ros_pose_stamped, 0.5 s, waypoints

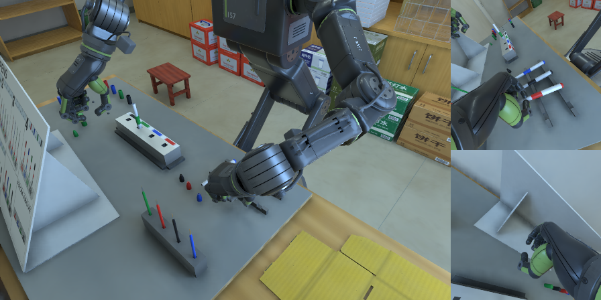R 615 10 984, 1 0 -100, 99 -10 1, 9, tips 18 30 106, 18 65 107, 6 43 74, -10 40 66, -22 39 60. L 484 325 854, -16 1 -99, -1 100 1, 0, tips 17 -36 106, 19 -53 108, 7 -44 63, -10 -42 57, -22 -41 51. Base. Camera 790 610 1361, -52 -54 -66, -70 72 -3
right_pose: {position: {x: 0.6153, y: 0.0103, z: 0.9845}, orientation: {x: 0.743, y: 0.669, z: 0.001, w: 0.003}}
right_gripper: {position: 0.0093}
right_thumb: {thumb_x: 0.0176, thumb_y: 0.0296, thumb_z: 0.1063}
right_index: {index_x: 0.0178, index_y: 0.0646, index_z: 0.1073}
right_middle: {middle_x: 0.0061, middle_y: 0.0433, middle_z: 0.0745}
right_ring: {ring_x: -0.0097, ring_y: 0.0400, ring_z: 0.0660}
right_little: {little_x: -0.0215, little_y: 0.0392, little_z: 0.0596}
left_pose: {position: {x: 0.4843, y: 0.3247, z: 0.8536}, orientation: {x: 0.006, y: -0.997, z: -0.004, w: 0.080}}
left_gripper: {position: 0.0000}
left_thumb: {thumb_x: 0.0172, thumb_y: -0.0355, thumb_z: 0.1057}
left_index: {index_x: 0.0189, index_y: -0.0533, index_z: 0.1077}
left_middle: {middle_x: 0.0067, middle_y: -0.0443, middle_z: 0.0630}
left_ring: {ring_x: -0.0101, ring_y: -0.0417, ring_z: 0.0568}
left_little: {little_x: -0.0217, little_y: -0.0410, little_z: 0.0511}
base: {forward: 0.0000, left: 0.0000, turn_left: 0.000}

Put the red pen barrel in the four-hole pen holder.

right_pose: {position: {x: 0.6150, y: 0.0098, z: 0.9845}, orientation: {x: 0.740, y: 0.672, z: -0.002, w: 0.004}}
right_gripper: {position: 0.0094}
right_thumb: {thumb_x: 0.0180, thumb_y: 0.0294, thumb_z: 0.1058}
right_index: {index_x: 0.0176, index_y: 0.0643, index_z: 0.1076}
right_middle: {middle_x: 0.0060, middle_y: 0.0433, middle_z: 0.0741}
right_ring: {ring_x: -0.0098, ring_y: 0.0401, ring_z: 0.0661}
right_little: {little_x: -0.0213, little_y: 0.0392, little_z: 0.0597}
left_pose: {position: {x: 0.4903, y: 0.2468, z: 0.9136}, orientation: {x: 0.115, y: -0.979, z: -0.080, w: -0.146}}
left_gripper: {position: 0.0003}
left_thumb: {thumb_x: 0.0183, thumb_y: -0.0415, thumb_z: 0.1037}
left_index: {index_x: 0.0199, index_y: -0.0475, index_z: 0.1047}
left_middle: {middle_x: 0.0067, middle_y: -0.0445, middle_z: 0.0626}
left_ring: {ring_x: -0.0104, ring_y: -0.0420, ring_z: 0.0566}
left_little: {little_x: -0.0215, little_y: -0.0415, little_z: 0.0505}
base: {forward: 0.0002, left: -0.0003, turn_left: 0.000}
